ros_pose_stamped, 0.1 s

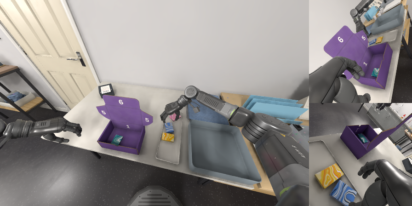R 501 -100 876, 0 2 -100, -17 99 2, 65, tips 15 7 124, 24 86 125, 6 87 125, -10 40 66, -21 39 60. L 331 381 968, 13 -23 -97, -49 84 -26, 42, tips 15 -18 124, 24 -75 126, 6 -75 126, -10 -40 66, -22 -39 60. Base. Head 0 41. Camera 89 1 1407, 73 0 -68, 0 -100 0
right_pose: {position: {x: 0.5009, y: -0.0997, z: 0.8757}, orientation: {x: 0.085, y: -0.996, z: -0.012, w: 0.000}}
right_gripper: {position: 0.0648}
right_thumb: {thumb_x: 0.0152, thumb_y: 0.0068, thumb_z: 0.1244}
right_index: {index_x: 0.0237, index_y: 0.0865, index_z: 0.1253}
right_middle: {middle_x: 0.0065, middle_y: 0.0868, middle_z: 0.1250}
right_ring: {ring_x: -0.0097, ring_y: 0.0401, ring_z: 0.0662}
right_little: {little_x: -0.0214, little_y: 0.0389, little_z: 0.0596}
left_pose: {position: {x: 0.3308, y: 0.3811, z: 0.9678}, orientation: {x: -0.258, y: 0.957, z: -0.126, w: 0.033}}
left_gripper: {position: 0.0417}
left_thumb: {thumb_x: 0.0151, thumb_y: -0.0183, thumb_z: 0.1243}
left_index: {index_x: 0.0238, index_y: -0.0749, index_z: 0.1255}
left_middle: {middle_x: 0.0064, middle_y: -0.0752, middle_z: 0.1257}
left_ring: {ring_x: -0.0102, ring_y: -0.0399, ring_z: 0.0660}
left_little: {little_x: -0.0216, little_y: -0.0390, little_z: 0.0596}
base: {forward: 0.0000, left: 0.0000, turn_left: 0.000}
head: {pan: 0.001, tilt: 0.721}

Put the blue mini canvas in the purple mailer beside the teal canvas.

right_pose: {position: {x: 0.5013, y: -0.0997, z: 0.8720}, orientation: {x: 0.084, y: -0.996, z: -0.011, w: 0.000}}
right_thumb: {thumb_x: 0.0152, thumb_y: 0.0078, thumb_z: 0.1244}
right_index: {index_x: 0.0238, index_y: 0.0866, index_z: 0.1253}
right_middle: {middle_x: 0.0065, middle_y: 0.0869, middle_z: 0.1250}
right_ring: {ring_x: -0.0098, ring_y: 0.0402, ring_z: 0.0661}
right_little: {little_x: -0.0213, little_y: 0.0390, little_z: 0.0597}
left_pose: {position: {x: 0.3313, y: 0.3813, z: 0.9675}, orientation: {x: -0.258, y: 0.957, z: -0.126, w: 0.032}}
left_thumb: {thumb_x: 0.0152, thumb_y: -0.0182, thumb_z: 0.1243}
left_ring: {ring_x: -0.0103, ring_y: -0.0402, ring_z: 0.0662}
left_little: {little_x: -0.0211, little_y: -0.0391, little_z: 0.0589}
